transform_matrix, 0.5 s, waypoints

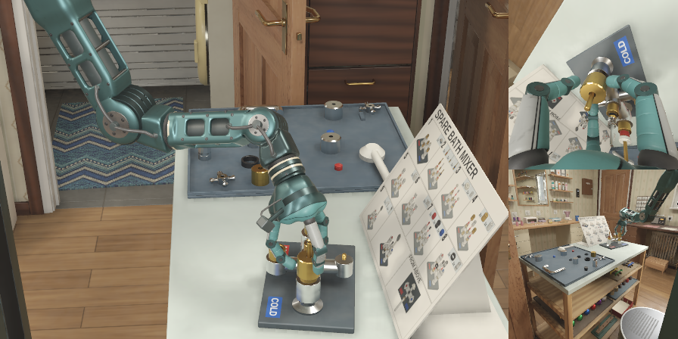R 539 -241 117, 20 -10 -97, -34 92 -17, 47, tips 0 -32 153, 28 16 152, -27 16 152. Base. Camera 390 -1432 956, 4 87 -48, 100 -5 -1
matrix: -0.918 -0.343 0.200 0.539 -0.368 0.925 -0.101 -0.241 -0.150 -0.166 -0.975 0.117; gripper: 0.047; thumb: 0.000 -0.032 0.153; index: 0.028 0.016 0.152; middle: -0.027 0.016 0.152
base: 0.000 0.000 0.000

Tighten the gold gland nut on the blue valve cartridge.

matrix: -0.934 -0.293 0.204 0.539 -0.319 0.942 -0.104 -0.240 -0.162 -0.162 -0.973 0.117; gripper: 0.035; thumb: 0.000 -0.024 0.152; index: 0.022 0.013 0.152; middle: -0.022 0.013 0.152
